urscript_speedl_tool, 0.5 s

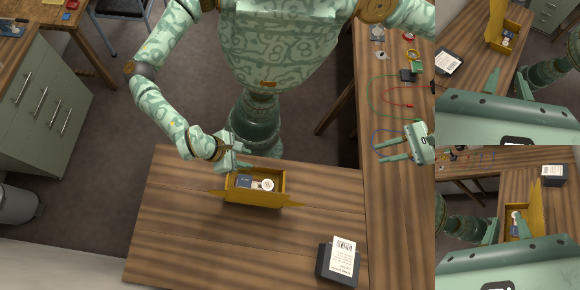R 69 726 244, 71 71 3, 5 0 -100, 34. L 468 729 258, -71 70 -3, -4 0 100, 34. Base. Camera 1893, -2 93 37, 100 3 0

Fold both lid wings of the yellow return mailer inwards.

speedl(in_tool([-0.214, 0.057, -0.031, -0.14, 0.02, 0.15]), a=5) # right
rq_move(177) # right
speedl(in_tool([0.036, -0.114, 0.192, -0.11, 0.00, 0.15]), a=5) # left
rq_move(177) # left
set_base([0.000, 0.000, 0.000])
